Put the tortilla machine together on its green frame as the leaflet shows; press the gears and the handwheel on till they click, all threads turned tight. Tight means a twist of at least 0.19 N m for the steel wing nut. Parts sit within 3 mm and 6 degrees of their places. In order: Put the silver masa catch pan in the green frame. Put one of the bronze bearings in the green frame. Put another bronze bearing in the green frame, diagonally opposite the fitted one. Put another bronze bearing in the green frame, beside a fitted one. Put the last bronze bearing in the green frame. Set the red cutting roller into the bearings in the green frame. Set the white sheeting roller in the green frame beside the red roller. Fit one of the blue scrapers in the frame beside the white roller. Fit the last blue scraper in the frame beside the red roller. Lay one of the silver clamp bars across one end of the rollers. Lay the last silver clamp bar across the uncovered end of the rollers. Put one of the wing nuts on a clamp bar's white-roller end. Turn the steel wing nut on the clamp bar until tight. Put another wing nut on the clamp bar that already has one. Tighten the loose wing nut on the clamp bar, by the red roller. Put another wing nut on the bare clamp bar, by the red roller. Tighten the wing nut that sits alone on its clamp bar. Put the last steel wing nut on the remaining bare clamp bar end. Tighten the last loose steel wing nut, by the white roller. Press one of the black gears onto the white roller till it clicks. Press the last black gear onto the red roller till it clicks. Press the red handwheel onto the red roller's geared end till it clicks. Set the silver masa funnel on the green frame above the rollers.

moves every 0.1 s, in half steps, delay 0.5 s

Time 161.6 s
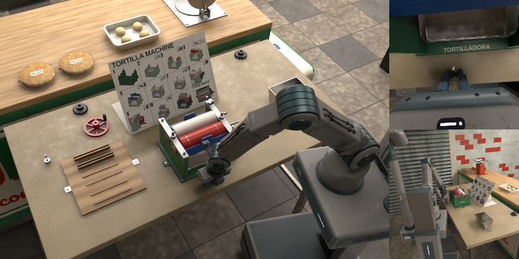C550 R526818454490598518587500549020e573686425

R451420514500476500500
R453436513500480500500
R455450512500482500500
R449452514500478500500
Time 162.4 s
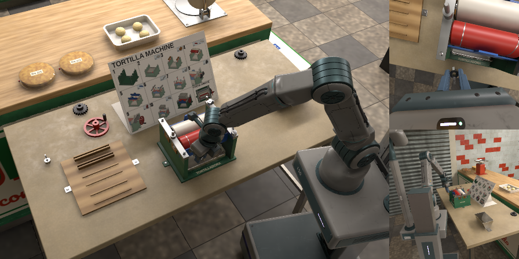C550 R515783457485598514568500573020e590671434

hold
hold
hold
hold
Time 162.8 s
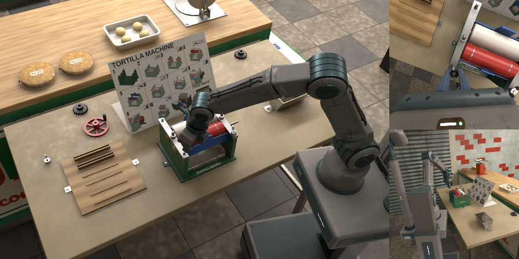C550 R505775461483598511555500584020e588671438

R500512500
R500526500501500502500
R500532500
R500528500
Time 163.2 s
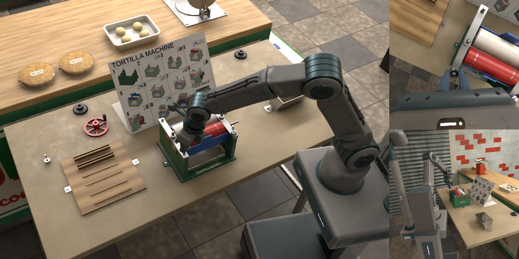C550 R503776461482598510551500586020e586672439

R500516500
hold
hold
R500502500500510500500
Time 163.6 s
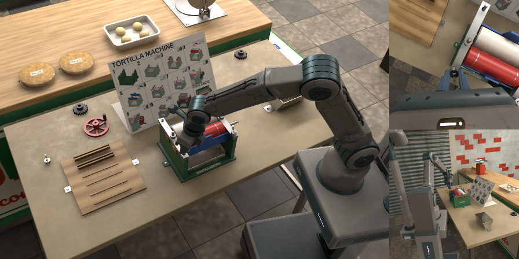C550 R503780461482598511551500586020e585673439

R500502500500520500500
R500502500500526500500
R500502500500530500500
R500502500500528500500
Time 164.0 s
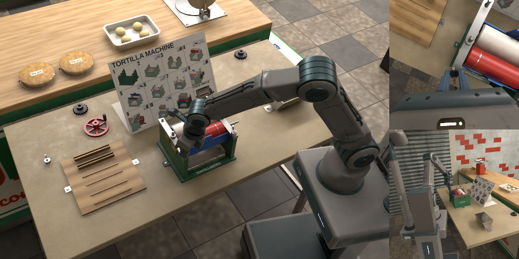C550 R503782461482598511551500586020e583674439

R500502500500522500528
R500502500500512500500
hold
hold
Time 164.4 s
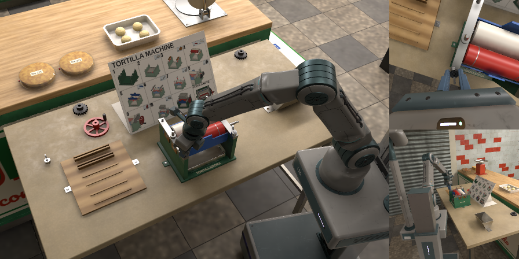C550 R503782461483598513563500578020e583675436

R500498500497502500500
R500494500491502491500
R500486500484500484500
R498484501479500480500
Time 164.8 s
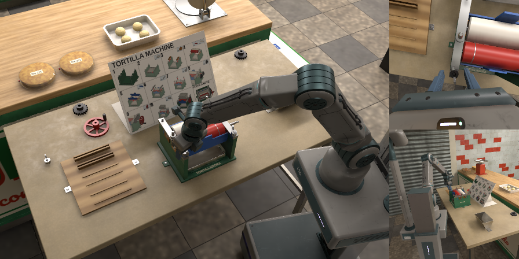C550 R503783461485598515573500569048e582676434

R499486498480500482500
R498492477488496489500
R500498454497492495500
R496500452500490500500
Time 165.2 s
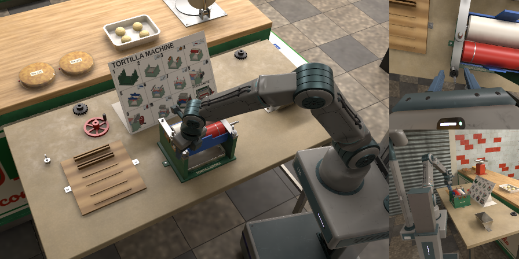C550 R503782461488598513573500568048e581677435

R486500463501490502500
R476500480500490500500
R468500489500488500500
R465502502500488500500
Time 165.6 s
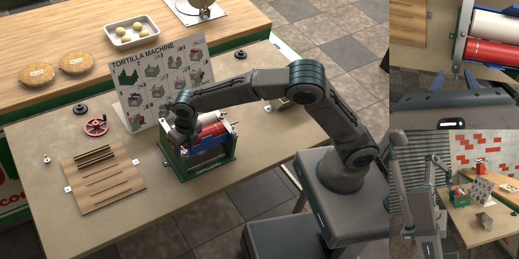C550 R503779458499600500572501570048e578678440

R470500521498488501500
R481500533498488501500
R494500533500488500500
R511500529501490502500
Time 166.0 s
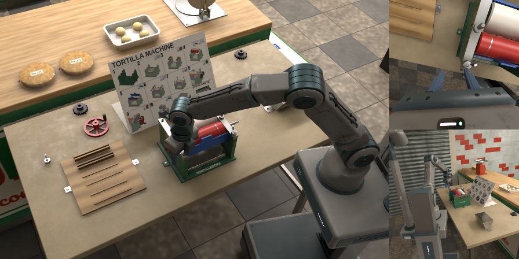C550 R499779451499600501566500575048e576680437

R523500523501490502500
R535500512500488500500
R539500497500488500500
R538500481502488499500
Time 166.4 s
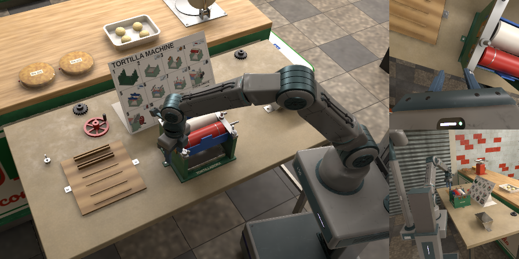C550 R494779455500600500560500580048e572683440

R531498468502490499500
R514500464500490500500
R498500465500490500500
R482500474500488500500
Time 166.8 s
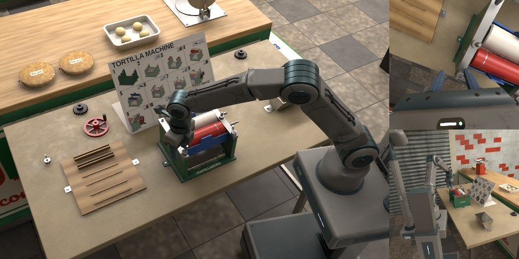C550 R499780459499600500553500585048e575680442

R470500482499488498500
R464500498499488498500
R466502514500490500500
R474502526500490503500
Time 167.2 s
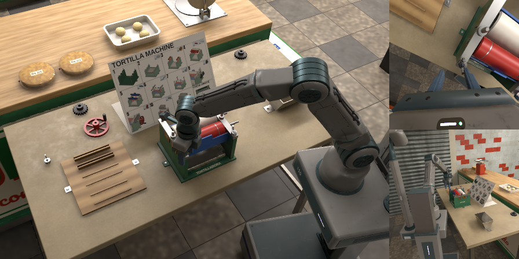C550 R504780453499600501546500589048e579677440

R487500531498488501500
R505498531500488500500
R519500528500488500500
R533500519500490500500
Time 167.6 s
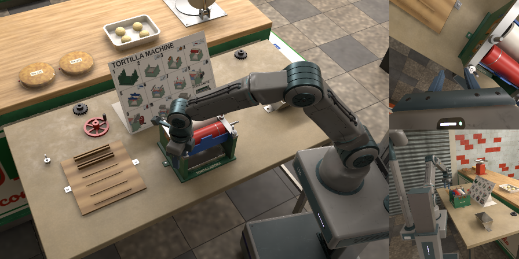C550 R498779451500600501538499592048e576680439

R541498506500490500500
R541500489500488500500
R534500476500488500500
R520500469502490499500
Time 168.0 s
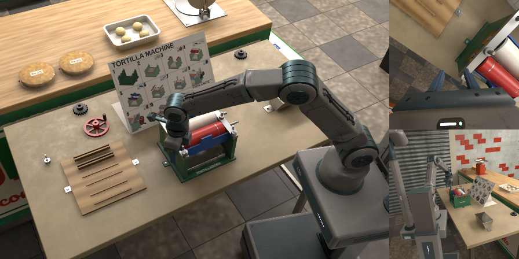C550 R497780456499600500530500595048e574681443

R504500468502490499500
R487500470500488500500
R476500476500488500500
R466500490500490500500
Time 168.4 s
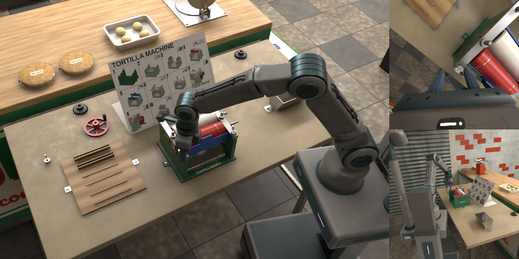C550 R505780456499600500522500597048e579677444

R463500504498490501500
R467500516498488501500
R481502528500488500500
R499500533500488500500
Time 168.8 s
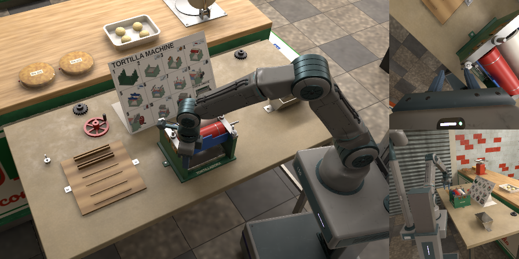C550 R505780450499600501514499599048e580676442

R513500532500488500500
R530500525500490500500
R539500514500490500500
R543500499500488500500
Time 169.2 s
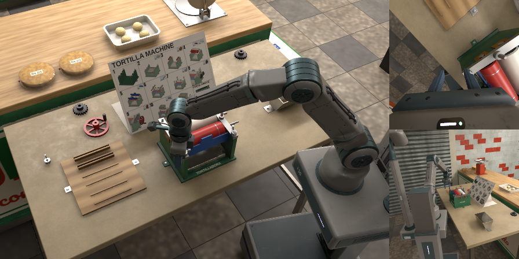C550 R498780452499600501506499600048e576680443

R538498488500490500500
R524498488500494500500
hold
hold
